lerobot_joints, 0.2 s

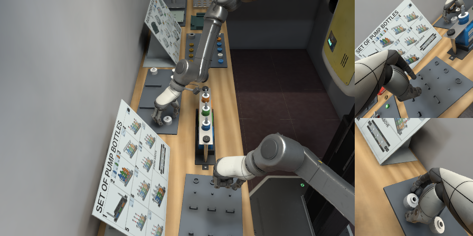R joints 66 41 -110 85 15 -25 88, 665 -116 877, -1 0 -100, 86 51 0, 51, tips 13 17 134, 26 84 135, 7 85 135, -11 44 71. L joints 16 77 -57 139 14 -56 68, 451 291 1014, 0 0 -100, -97 26 0, 12, tips 15 -31 134, 16 -71 136, 7 -47 80, -11 -44 71. Torso joints 902. Base. Camera 550 769 1760, 6 -71 -70, -100 -4 -4
{"right_j1.pos": 65.7, "right_j2.pos": 41.0, "right_j3.pos": -110.1, "right_j4.pos": 85.4, "right_j5.pos": 15.0, "right_j6.pos": -24.5, "right_j7.pos": 88.2, "right_grip.pos": 50, "right_thumb_x.pos": 13.1, "right_thumb_y.pos": 16.8, "right_thumb_z.pos": 133.7, "right_index_x.pos": 25.6, "right_index_y.pos": 84.3, "right_index_z.pos": 135.0, "right_middle_x.pos": 7.0, "right_middle_y.pos": 84.7, "right_middle_z.pos": 135.4, "right_ring_x.pos": -10.8, "right_ring_y.pos": 43.8, "right_ring_z.pos": 70.9, "left_j1.pos": 15.9, "left_j2.pos": 76.8, "left_j3.pos": -56.8, "left_j4.pos": 139.1, "left_j5.pos": 14.3, "left_j6.pos": -55.7, "left_j7.pos": 67.7, "left_grip.pos": 12, "left_thumb_x.pos": 15.3, "left_thumb_y.pos": -30.6, "left_thumb_z.pos": 134.0, "left_index_x.pos": 16.1, "left_index_y.pos": -70.7, "left_index_z.pos": 135.5, "left_middle_x.pos": 7.1, "left_middle_y.pos": -46.9, "left_middle_z.pos": 80.4, "left_ring_x.pos": -10.6, "left_ring_y.pos": -43.6, "left_ring_z.pos": 71.1, "t1.pos": 901.6, "forward.pos": 0.0, "left.pos": 0.0, "turn_left.pos": 0.0}

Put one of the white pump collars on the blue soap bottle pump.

{"right_j1.pos": 65.6, "right_j2.pos": 41.0, "right_j3.pos": -110.0, "right_j4.pos": 85.4, "right_j5.pos": 14.9, "right_j6.pos": -24.6, "right_j7.pos": 88.2, "right_grip.pos": 48, "right_thumb_x.pos": 13.1, "right_thumb_y.pos": 18.8, "right_thumb_z.pos": 133.7, "right_index_x.pos": 25.6, "right_index_y.pos": 83.3, "right_index_z.pos": 135.0, "right_middle_x.pos": 7.0, "right_middle_y.pos": 82.6, "right_middle_z.pos": 135.4, "right_ring_x.pos": -10.8, "right_ring_y.pos": 43.3, "right_ring_z.pos": 70.1, "left_j1.pos": 15.9, "left_j2.pos": 76.8, "left_j3.pos": -56.8, "left_j4.pos": 139.1, "left_j5.pos": 14.3, "left_j6.pos": -55.7, "left_j7.pos": 67.7, "left_grip.pos": 11, "left_thumb_x.pos": 15.2, "left_thumb_y.pos": -30.3, "left_thumb_z.pos": 134.0, "left_index_x.pos": 16.4, "left_index_y.pos": -69.8, "left_index_z.pos": 135.5, "left_middle_x.pos": 7.0, "left_middle_y.pos": -47.0, "left_middle_z.pos": 80.6, "left_ring_x.pos": -10.6, "left_ring_y.pos": -43.9, "left_ring_z.pos": 71.3, "t1.pos": 901.5, "forward.pos": 0.0, "left.pos": 0.0, "turn_left.pos": 0.0}
